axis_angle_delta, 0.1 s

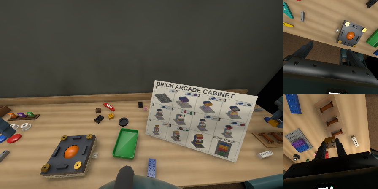R 319 -705 963, 1 0 -100, -96 28 -1, 30. L 321 399 1102, 1 -1 -100, 0 -100 1, 110. Base. Camera 116 -12 1349, 80 -11 -59, -14 -99 0

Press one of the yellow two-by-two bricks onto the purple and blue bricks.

right position: 0.0 0.0 0.0; rotation: -0.78 -0.63 -0.03 0.1; gripper: 2.0
left position: 0.0 0.0 0.0
base: 0.7 -3.0 2.9
